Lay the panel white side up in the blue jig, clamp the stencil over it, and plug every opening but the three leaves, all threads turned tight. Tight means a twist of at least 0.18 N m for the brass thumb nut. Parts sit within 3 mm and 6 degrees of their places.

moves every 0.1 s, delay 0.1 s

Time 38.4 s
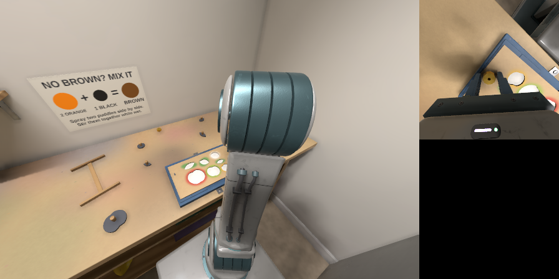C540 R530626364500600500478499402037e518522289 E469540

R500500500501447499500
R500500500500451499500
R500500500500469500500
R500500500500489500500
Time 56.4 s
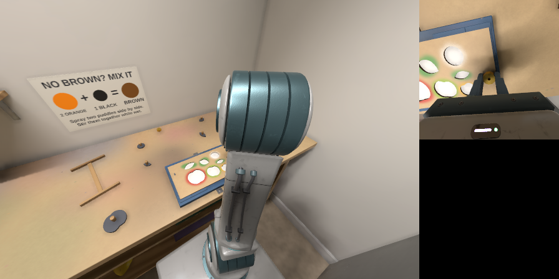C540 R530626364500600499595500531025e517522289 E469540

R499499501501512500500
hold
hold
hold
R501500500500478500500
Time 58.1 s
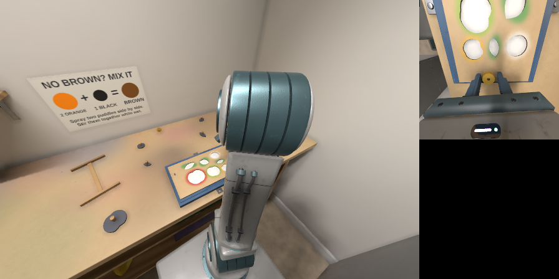C540 R530626364500600500437500578036e517522289 E469540

R500499500500446499500
R500499500500446499500
R500500500500446500500
R500500500500446500500
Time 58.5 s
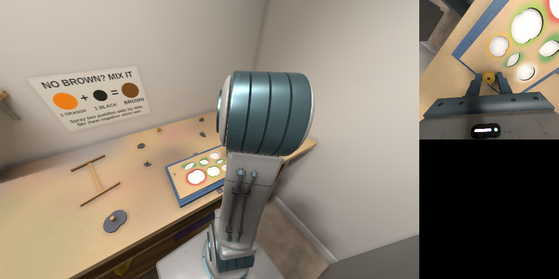C540 R530626364500600500400500509036e517522289 E469540

R500500500500446499500
R500500500500446499500
R500500500500446500500
R500500500500446500500
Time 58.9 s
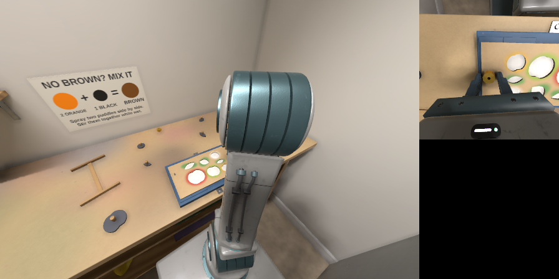C540 R530626364500600500418500442036e517522289 E469540

R500500500500446500500
R500500500500446499500
R500500500501449499500
R500500499500468500500
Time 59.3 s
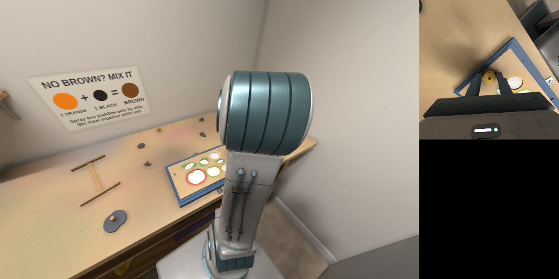C540 R530626364500600500495500400036e517522289 E469540

R500500500500488500500
hold
R500500500500500500464
hold
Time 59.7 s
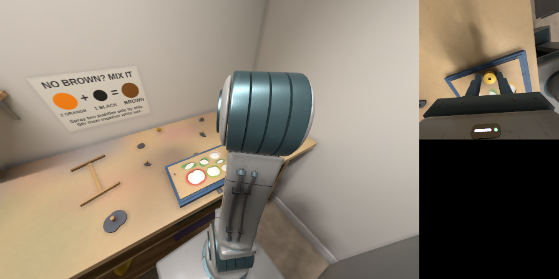C540 R530626364500600500524500403036e517522289 E469540

hold
hold
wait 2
R500500501500523500500
R500500501500546500500
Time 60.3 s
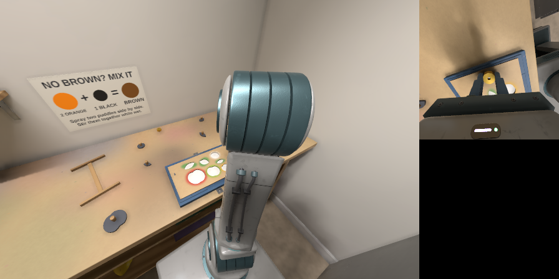C540 R530626364500600500524500403025e517522289 E469540

R500500501500555501500
R500500501500555501500
R500500501500555501500
R500500500500556501500
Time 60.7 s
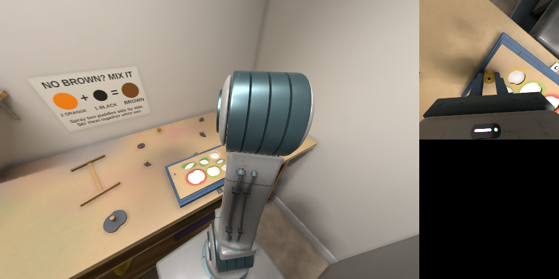C540 R530626364500600500453500412025e517522289 E469540

R500500500500555501500
R500500500500555501500
R500500500500555501500
R499500500500555501500
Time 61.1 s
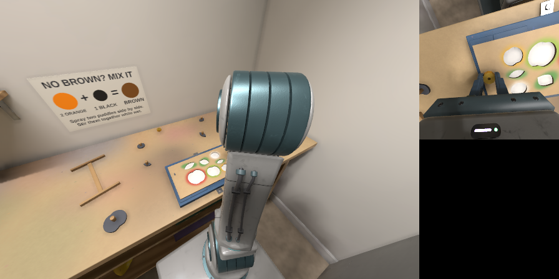C540 R530626364500600500403500475025e517522289 E469540

R499499500500555501500
R499499500501555501500
R499499500501555501500
R499499500501555501500
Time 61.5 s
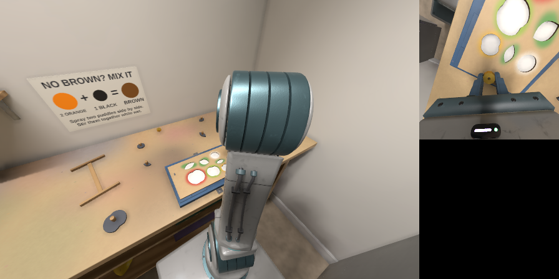C540 R530626364501600499415501553025e517522289 E469540

R499499500501555501500
R499499500501555501500
R499499501501556501500
R499499501501555501500
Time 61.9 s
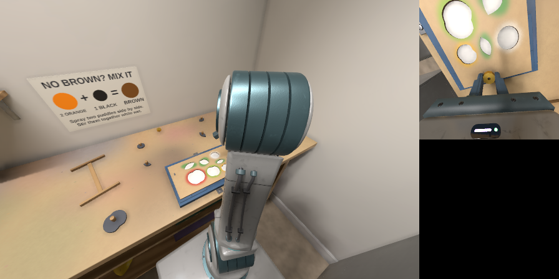C540 R530626364501600499481501598025e517522289 E469540

R498499501501555501500
R498499501501555501500
R499499501501556501500
R499499501501553501500
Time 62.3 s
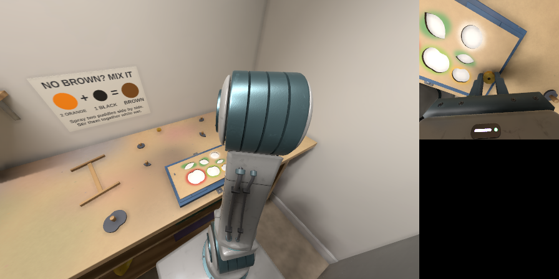C540 R530626364500600499558500582025e517522289 E469540

R499499501501535500500
hold
hold
hold
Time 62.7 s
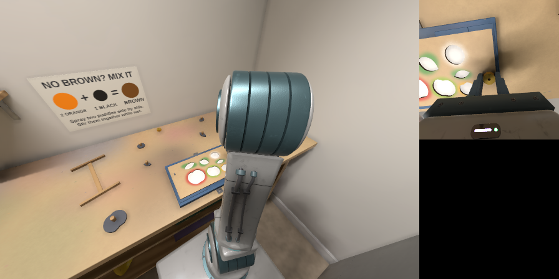C540 R530626364500600500590500544027e517522289 E469540

R500499500500501500510
hold
R500500500
hold
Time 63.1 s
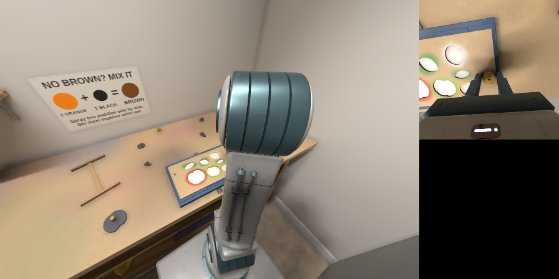C540 R530626364500600500590500544037e517522289 E469540

R500494500
R499483500
R488479505500491501505
R470484516500474502500
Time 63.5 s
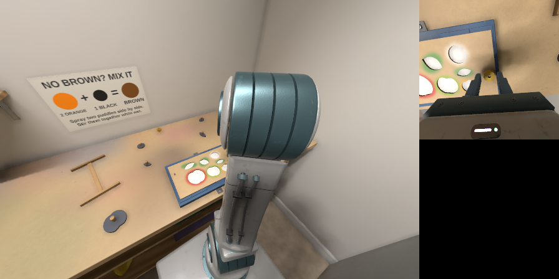C540 R529622365500600500589500545037e517522287 E469540

R455493526500461503500
R447500530501455504500
R445503530502454504500
R445504530503453504500
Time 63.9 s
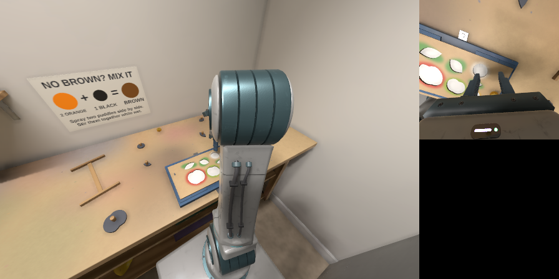C540 R513619374496600500558503582042e514523294 E469540

R445504531505453503500
R445504532506453503500
R445504531507453502500
R446504531508454502500
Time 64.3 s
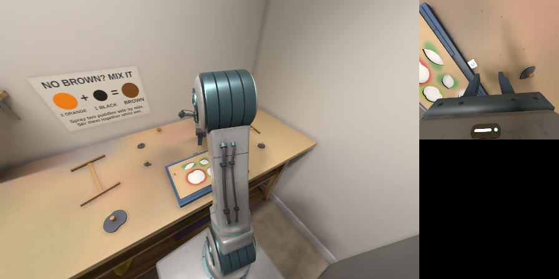C540 R486621389491600501482497598042e508526307 E469540

R446504531509454501500
R446504532510454499500
R446504532510454498500e486519533
R447503532510454497500
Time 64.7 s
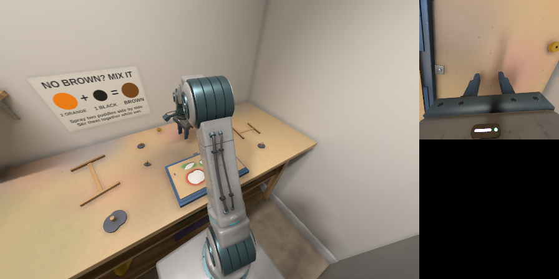C540 R462623402488599506424487563042e501533319 E469540

R448503533510454496500
R446504532509454495500
R448504531509455493500
R450504530509457493500
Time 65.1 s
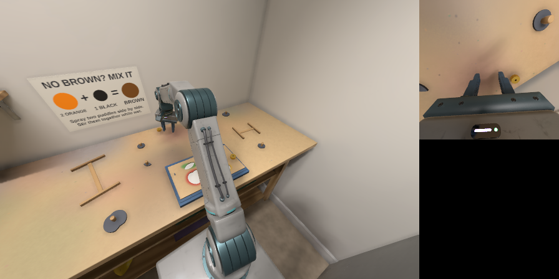C540 R439625416489599511401489498042e492544334 E469540

R458503525507464494500
R472502518505475495500
R485500510503486497500
R494499504501494499500
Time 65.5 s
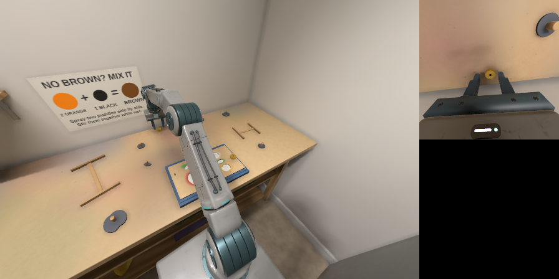C540 R423626425491599515412499452042e481559345 E469540

hold
hold
hold
R500512502
R500523503501501501500
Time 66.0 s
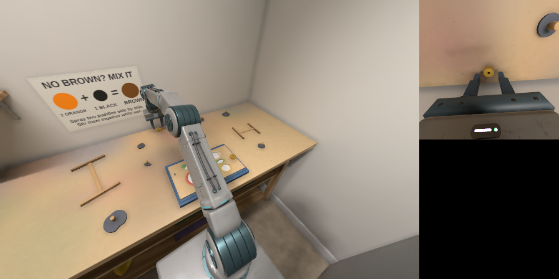C540 R422626426491599515414500450042e480561346 E469540

R500521502
R500510501
R500504501
hold
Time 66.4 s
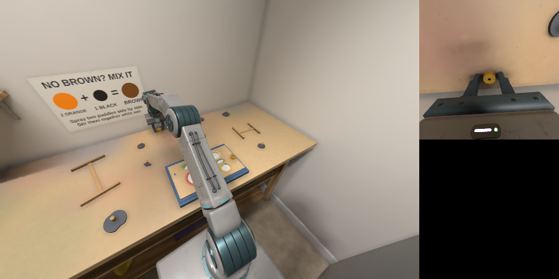C540 R422633427491598515413500450042e480562347 E469540

R500501500500500500460
hold
R499501500
hold
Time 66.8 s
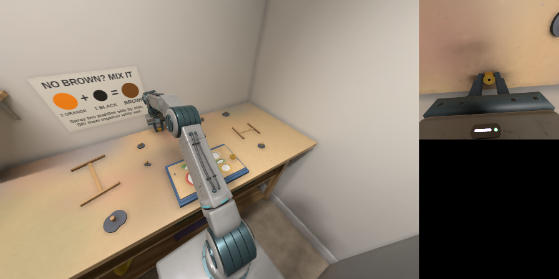C540 R423634427491598516413500451027e480563347 E469540

hold
hold
R500490499500499500500
R502480495500496500500
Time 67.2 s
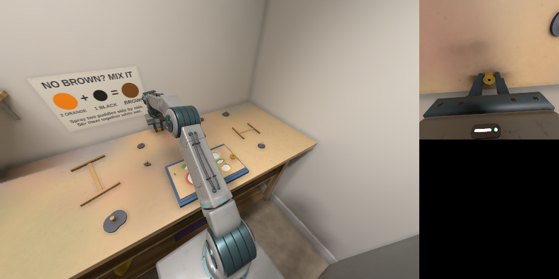C540 R422633427491598515413500450026e480563347 E469540

R510478478500485500500
R519485459500472500500
R524490448500464500500
R525495445500462499500
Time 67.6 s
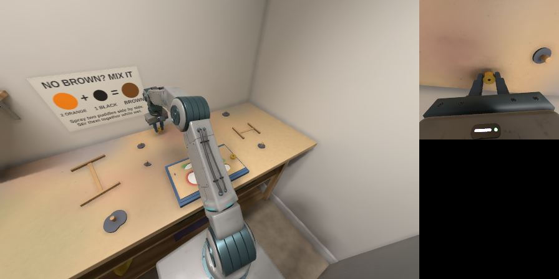C540 R428626415487598513431500428026e487552341 E469540

R525498444500461499500
R526497443500461499500
R527497444500461499500e532477471
R527497444499462499500
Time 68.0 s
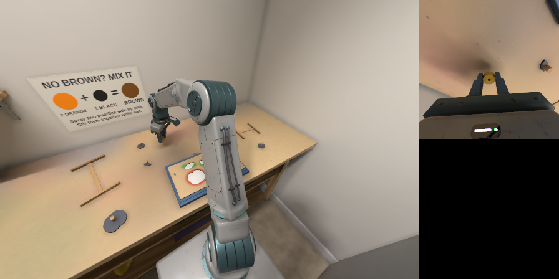C540 R437624394483598505475501403026e502537328 E469540

R527497444499462499500
R526497444499461499500
R527498444499461499500
R528498445499461499500
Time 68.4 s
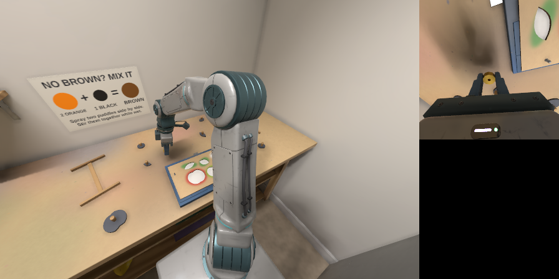C540 R449623370483598495531501405026e513528313 E469540

R528497445499462499500
R526497449499464499500
R520498460499472500500
R513498474499481500500
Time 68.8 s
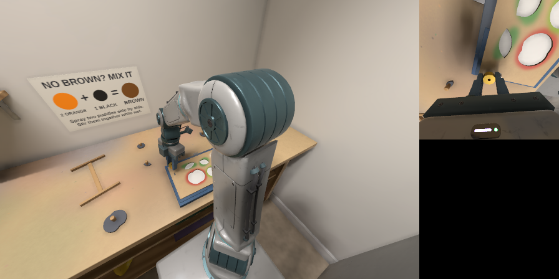C540 R462622345490599486580500440026e512522291 E469540

R506498488499490500500
R502499496
hold
hold
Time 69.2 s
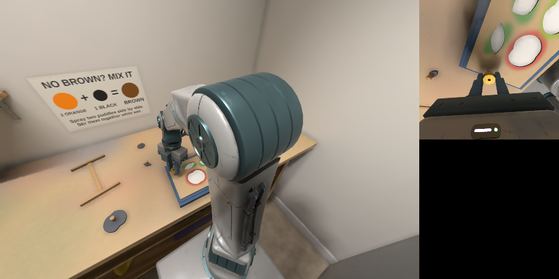C540 R465621340491598484587500450026e510522282 E469540

R499502501501500500500
R500504501
R500507500
R500508500
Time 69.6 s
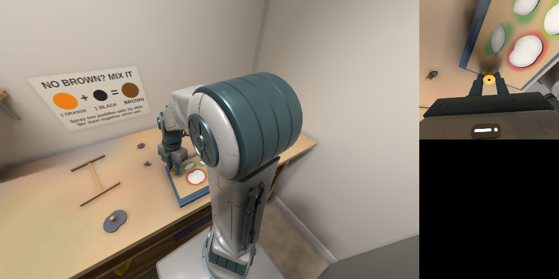C540 R464622340491598485587500450026e510522283 E469540

R500507500
R500506500500501500500
hold
hold
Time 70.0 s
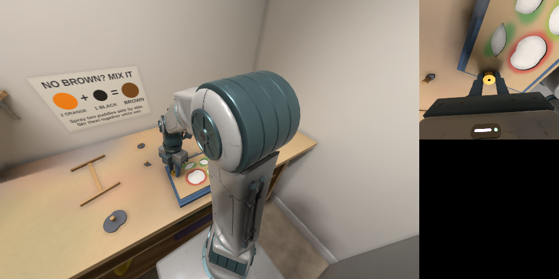C540 R464625340491598485586500450026e511522285 E469540

hold
R500500500500500500512
hold
hold
hold
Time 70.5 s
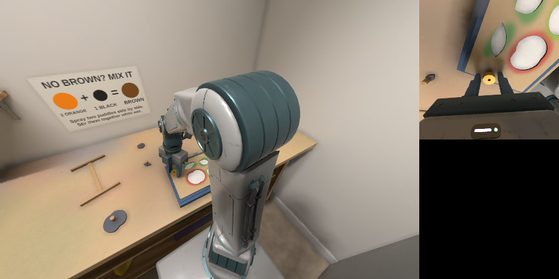C540 R464625340491598485587500450038e511522285 E469540

R500500500501496500500
R500500500502490499500
R500500500504482499500
R500500500507472499500
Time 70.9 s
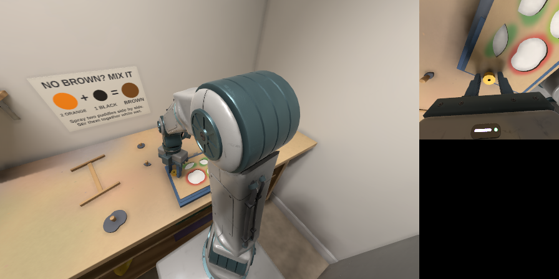C540 R464625340493599486590500456038e511522285 E469540

R501500500508465499500
R501500501508463499500
R500500501507468499500
R500499500505476499500
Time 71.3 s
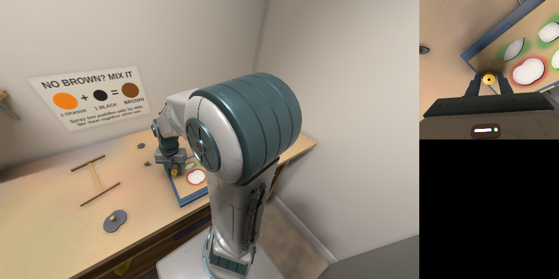C540 R465625340499600495600502502038e509522281 E469540

R500499500503486499462
hold
R500500500501499500500
hold
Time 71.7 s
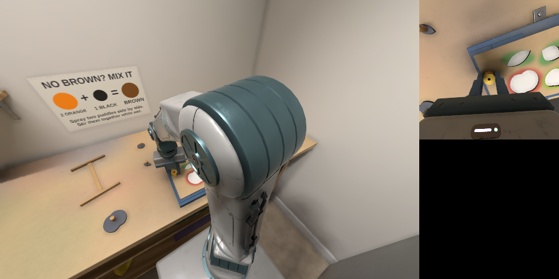C540 R465625340500600500597500526026e509522278 E469540

R500501500
R500502500
R500503500
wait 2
R500503500500523500500
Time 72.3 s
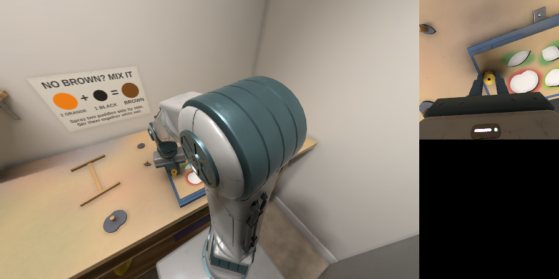C540 R464625340500600500597500526026e509522278 E469540

R500503500500546500500
R500503500500555500500e496500500
R500503500500556501500
R500503500500557501500
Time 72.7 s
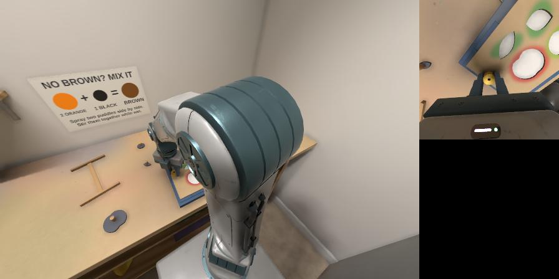C540 R464625340500600500593500464025e508522278 E469540

R500503500500556501500
R500503500500556501500
R500503500500556501500
R500503500501556501500
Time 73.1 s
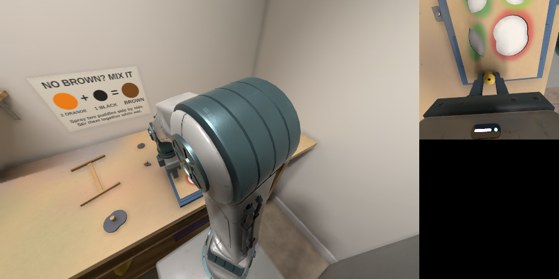C540 R465625340500600500537500407025e507522277 E469540

R500503501501557501500e495501497
R500503501501557501500
R500503501501556501500
R500503501501556501500e491501495
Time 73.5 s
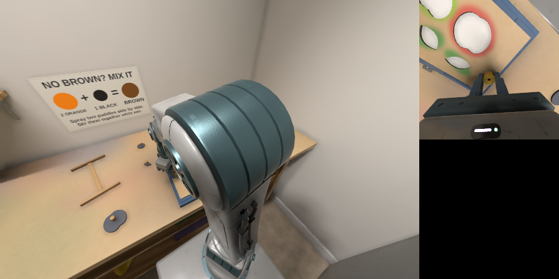C540 R465625340500600500457500410025e505522276 E469540

R500503501501557500500e486502492
R500503501501557500500
R500504501501556500500e475506485
R500504501501556500500e467509482
